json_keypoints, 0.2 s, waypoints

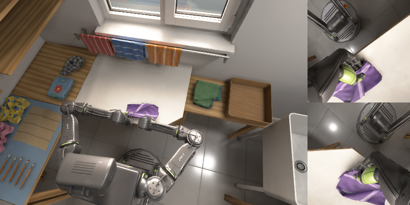R 426 -87 836, 77 0 -64, -64 1 -77, 0, tips 13 37 125, 20 51 126, 3 49 125, -13 47 122, -28 49 109. L 421 99 842, 77 0 -64, 64 0 77, 18, tips 15 -30 124, 21 -63 125, 4 -63 125, -13 -64 122, -27 -66 109. Base. Camera 148 -242 1887, 36 16 -92, 25 -97 -7
{"right": {"points": [333.3, -87.4, 912.9, 432.0, -86.9, 843.9, 419.3, -86.7, 828.5], "thumb": [13.1, 37.3, 124.9], "index": [19.6, 50.6, 125.6], "middle": [3.2, 48.6, 125.0], "ring": [-12.8, 47.0, 122.0], "little": [-28.0, 49.2, 109.3]}, "left": {"points": [328.7, 99.6, 919.5, 432.9, 99.1, 857.1, 408.4, 99.1, 827.8], "thumb": [15.0, -30.1, 124.1], "index": [20.6, -63.3, 125.2], "middle": [3.9, -63.5, 125.3], "ring": [-12.6, -63.8, 121.7], "little": [-27.4, -66.0, 108.8]}, "base": [0.0, 0.0, 0.000]}

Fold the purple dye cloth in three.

{"right": {"points": [331.7, -87.9, 912.1, 430.3, -87.4, 843.1, 417.5, -87.3, 827.7], "thumb": [18.6, 66.7, 112.4], "index": [19.4, 33.8, 118.4], "middle": [4.7, 42.4, 121.9], "ring": [-12.7, 47.4, 121.9], "little": [-27.9, 49.4, 109.3]}, "left": {"points": [328.3, 99.7, 919.5, 432.7, 99.3, 857.3, 407.7, 99.2, 827.5], "thumb": [14.9, -29.6, 124.4], "index": [20.5, -63.6, 125.4], "middle": [3.8, -63.4, 125.3], "ring": [-12.6, -63.1, 121.7], "little": [-27.4, -66.1, 108.7]}, "base": [0.1, 0.0, 0.000]}
